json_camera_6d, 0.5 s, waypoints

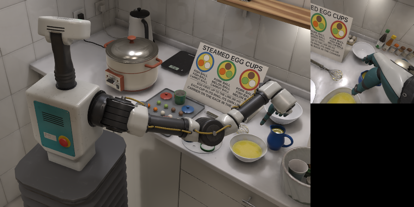R 481 54 1753, -28 60 75, 66 -44 61, 96, tips 15 -8 124, 21 102 125, 4 102 125, -12 103 122, -28 99 105. Base. Camera 1236, 0 -81 -59
{"arm": {"position": [0.481, 0.054, 1.753], "rotation": [-0.692, -0.668, 0.273, 0.663, -0.440, 0.606], "gripper": 0.096, "thumb": [0.015, -0.008, 0.124], "index": [0.021, 0.102, 0.125], "middle": [0.004, 0.102, 0.125], "ring": [-0.012, 0.103, 0.122], "little": [-0.028, 0.099, 0.105]}, "base": [0.000, 0.000, 0.000]}

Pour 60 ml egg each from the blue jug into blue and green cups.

{"arm": {"position": [0.482, 0.054, 1.753], "rotation": [-0.693, -0.666, 0.275, 0.664, -0.440, 0.605], "gripper": 0.095, "thumb": [0.015, -0.009, 0.124], "index": [0.021, 0.101, 0.126], "middle": [0.004, 0.103, 0.126], "ring": [-0.013, 0.103, 0.122], "little": [-0.028, 0.101, 0.104]}, "base": [0.002, -0.064, -0.005]}
